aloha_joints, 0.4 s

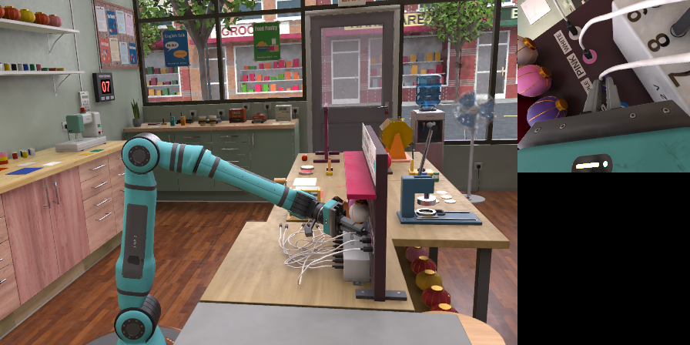R joints -14 3 113 79 -44 -137, 822 34 134, 85 -49 -20, -2 34 -94, 10. Camera 837 -1277 611, -23 95 -22, 97 23 -4
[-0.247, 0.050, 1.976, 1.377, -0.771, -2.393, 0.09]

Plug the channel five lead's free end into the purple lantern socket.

[-0.241, 0.082, 1.942, 1.375, -0.764, -2.395, 0.00]
